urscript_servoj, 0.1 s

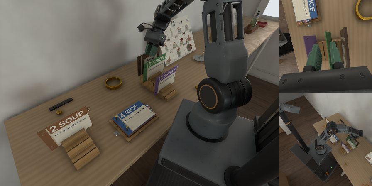R joints 44 23 100 25 75 -124, 409 -224 1094, 9 49 -87, 94 -32 -8, 22. Torso joints 575. Base. Camera 134 418 1445, 35 -65 -67, -89 -46 -1
servoj([0.7598, 0.4061, 1.7462, 0.4444, 1.3156, -2.1649])
rq_move(195)
set_torso([0.575])
set_base([0.000, 0.000, 0.0000])

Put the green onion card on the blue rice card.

servoj([0.8185, 0.4111, 1.7490, 0.4721, 1.2821, -2.2568])
set_base([0.000, 0.000, 0.0003])
